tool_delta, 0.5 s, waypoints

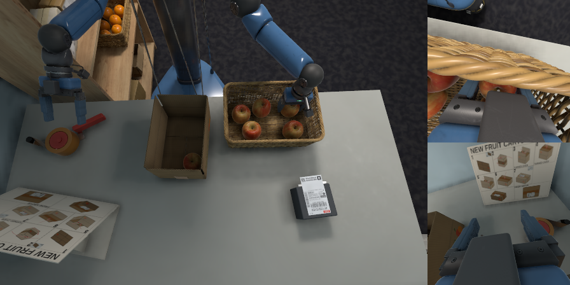R -473 614 273, -10 57 -81, -99 -1 11, 94. L 289 843 412, -1 100 0, 100 1 2, 72. Base. Camera 879, -3 95 30, 100 3 0

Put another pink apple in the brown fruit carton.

R500500500 L484464407500497510497 B500500500
